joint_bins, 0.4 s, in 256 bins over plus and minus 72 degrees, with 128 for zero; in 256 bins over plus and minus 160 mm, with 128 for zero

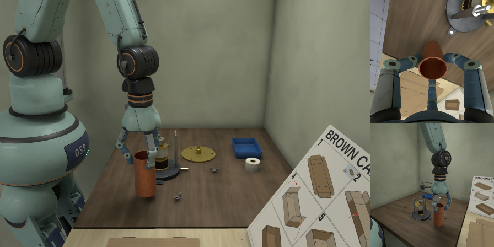R joints 22 25 127 4 24 -34, 351 -145 920, 0 0 -100, 99 14 0, 50, tips 0 -32 147, 29 18 147, -29 17 146. Torso joints 315. Camera 553 -808 1274, -13 93 -35, 99 14 0

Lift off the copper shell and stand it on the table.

128 129 128 128 127 128 63 128 128 128 128 128 128 128 128 128 128
